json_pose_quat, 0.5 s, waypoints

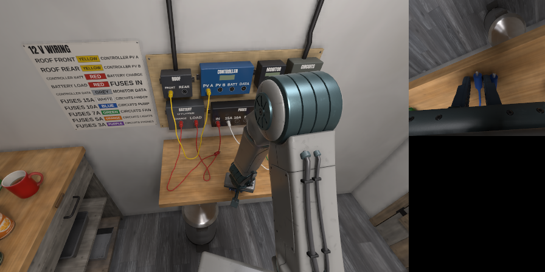R 448 141 876, 31 0 -95, 0 100 0, 22. Base. Head 15 43. Camera 4 171 1577, 71 18 -68, 25 -97 0
{"arm": {"position": [0.448, 0.141, 0.876], "rotation": [0.156, -0.002, 0.988, -0.002], "gripper": 0.022}, "base": [0.000, 0.000, 0.000], "head": [0.254, 0.751]}

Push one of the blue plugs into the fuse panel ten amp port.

{"arm": {"position": [0.450, 0.139, 0.882], "rotation": [0.159, -0.027, 0.987, 0.003], "gripper": 0.010}}
